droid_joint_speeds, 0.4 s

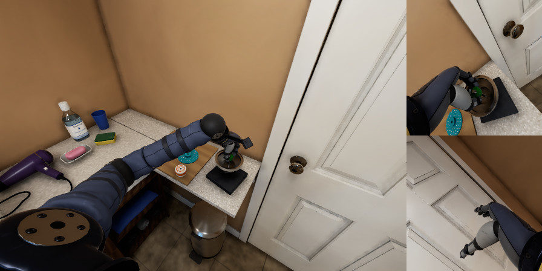R joints 30 33 15 137 5 -78 101, 519 -397 474, 98 22 2, 21 -96 18, 96, tips 15 -12 123, 21 106 124, 4 106 125, -13 107 122, -28 104 102. L joints 44 41 -37 110 38 -87 38, 572 218 134, 2 0 -100, -100 6 -2, 24, tips 16 -28 124, 23 -67 126, 6 -68 126, -10 -42 58, -22 -41 53. Torso joints 723. Base. Head 33 38. Camera 123 47 598, 66 43 -61, 55 -84 0

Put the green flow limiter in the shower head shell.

[0.00, 0.00, 0.00, 0.00, 0.00, 0.00, 0.00, 0.00, 0.000, 0.000, 0.000, 0.000, 0.000, 0.000, 0.000, 0.000, 0.000, 0.000, 0.000, 0.000, 0.000, 0.000, 0.000, -0.14, 0.00, -0.04, -0.05, -0.10, 0.16, 0.00, 0.91, -0.001, 0.010, 0.002, 0.000, 0.000, 0.000, 0.000, -0.003, 0.001, 0.000, 0.000, 0.000, 0.000, 0.000, 0.000, 0.000, 0.000, 0.000, 0.000, 0.00, 0.00]
